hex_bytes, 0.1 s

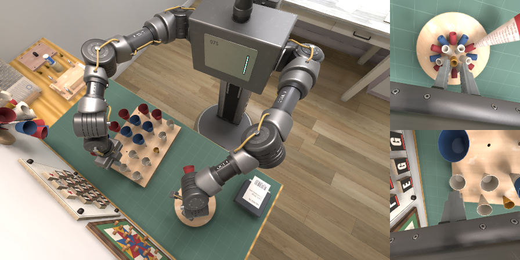R -387 750 181, -7 98 -17, 29 19 94, 0. L -59 826 25, -9 99 7, 58 0 82, 21. Base. Camera 925, -6 91 40, 100 7 0

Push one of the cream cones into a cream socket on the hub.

80C7F981F800800800FE98008008008087F8802CF7800800800
